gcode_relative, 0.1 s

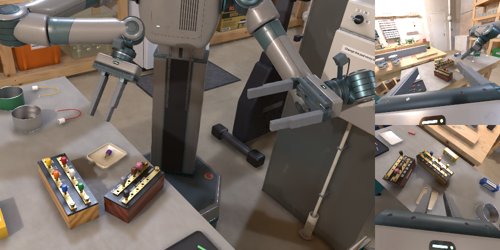R 563 -143 139, 60 -22 -77, -23 -97 10, 40. L 647 292 280, 35 -92 -18, -93 -36 2, 128. Camera 1404 176 710, -83 -6 -56, -13 99 8

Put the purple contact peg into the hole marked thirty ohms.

T1 G91 G1 X-0.4 Y4.8 Z-8.5 A0.7 B-3.3 C1.8 S39.5
